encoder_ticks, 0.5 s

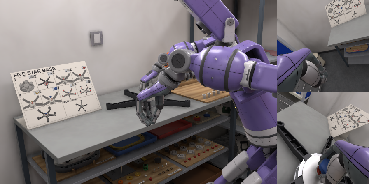R joints 96 99 -83 105 -74 38 154, 426 -446 64, 1 1 -100, 92 39 1, 21, tips 8 27 122, 24 59 123, 9 67 123, -10 43 56. L joints 92 107 -48 133 95 -61 19, 379 340 222, 0 0 -100, -97 24 0, 0, tips 14 -41 123, 22 -50 125, 4 -50 125, -13 -51 122. Torso joints 389. Base. Camera 340 1218 582, 8 -95 -29, -100 -7 -4
3138,3170,1103,3240,1203,2482,3798,21,8,27,122,24,59,123,9,67,123,-10,43,56,3098,3260,1500,3566,3126,1356,2265,0,14,-41,123,22,-50,125,4,-50,125,-13,-51,122,389,0,0,2048

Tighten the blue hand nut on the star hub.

3141,3180,1119,3240,1198,2509,3803,27,8,24,122,25,61,123,9,70,124,-10,42,56,3099,3261,1501,3567,3127,1356,2266,0,15,-44,123,21,-48,125,4,-49,124,-13,-51,122,389,0,0,2048
